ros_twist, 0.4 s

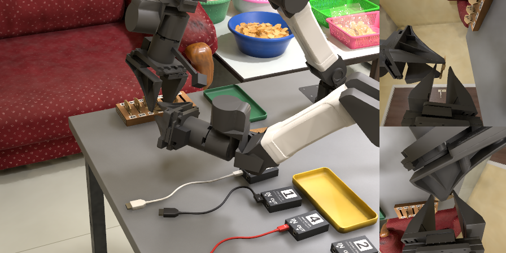R 534 -219 128, 30 -7 -95, 89 39 25, 44. L 534 -215 116, 62 -78 5, 24 13 -96, 28. Camera 890 871 797, -31 -79 -53, -94 35 2

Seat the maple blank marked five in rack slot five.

right_twist: {linear: {x: 0.000, y: 0.000, z: 0.000}, angular: {x: 0.00, y: 0.00, z: 0.00}}
right_gripper: {position: 0.043}
left_twist: {linear: {x: 0.000, y: 0.000, z: 0.000}, angular: {x: 0.00, y: 0.00, z: 0.00}}
left_gripper: {position: 0.000}
